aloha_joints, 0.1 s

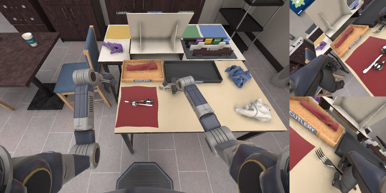R joints 22 35 -42 55 14 -47 15, 633 -196 2, 0 1 -100, 100 2 0, 8, tips 18 31 106, 18 64 107, 6 43 74, -10 40 66, -21 39 59. L joints 6 23 -3 92 10 -78 -14, 553 199 128, 0 0 -100, -98 20 0, 37, tips 15 -21 125, 21 -73 125, 4 -73 125, -13 -73 122, -27 -76 109. Torso joints 708. Base. Head 0 56. Camera 105 0 707, 56 0 -83, 0 -100 0
[0.113, 0.399, -0.050, 1.599, 0.183, -1.369, -0.238, 0.39, 0.015, -0.021, 0.125, 0.021, -0.073, 0.125, 0.004, -0.073, 0.125, -0.013, -0.073, 0.122, -0.027, -0.076, 0.109, 0.384, 0.617, -0.738, 0.967, 0.251, -0.827, 0.261, 0.08, 0.018, 0.031, 0.106, 0.018, 0.064, 0.107, 0.006, 0.043, 0.074, -0.010, 0.040, 0.066, -0.021, 0.039, 0.059, 0.708, 0.000, 0.000, 0.000, 0.000, 0.979]

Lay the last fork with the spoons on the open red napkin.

[0.113, 0.399, -0.050, 1.599, 0.183, -1.369, -0.238, 0.39, 0.015, -0.021, 0.125, 0.021, -0.072, 0.125, 0.004, -0.073, 0.125, -0.013, -0.074, 0.122, -0.027, -0.076, 0.109, 0.380, 0.614, -0.736, 0.969, 0.237, -0.830, 0.280, 0.08, 0.018, 0.030, 0.106, 0.017, 0.064, 0.107, 0.006, 0.043, 0.075, -0.010, 0.041, 0.066, -0.021, 0.039, 0.059, 0.708, 0.000, 0.000, 0.000, -0.001, 0.979]
